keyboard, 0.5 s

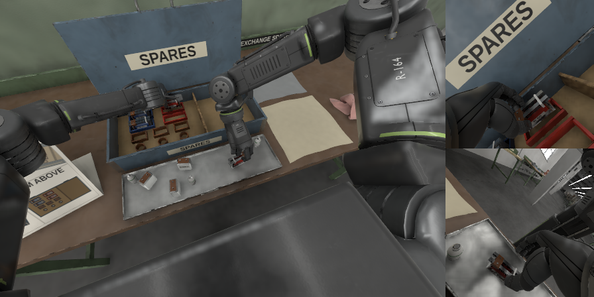R 57 457 279, -3 100 4, 47 5 -88, 44, tips 13 11 105, 20 67 106, 6 68 105, -9 34 56, -18 33 50. L -226 467 508, -3 97 24, 27 24 -93, 21, tips 14 -22 104, 21 -55 105, 6 -55 105, -9 -36 47, -18 -35 43. Base. Head -20 58. Camera 545, 0 85 53, 100 0 0

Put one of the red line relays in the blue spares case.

L> a1 f7 x15
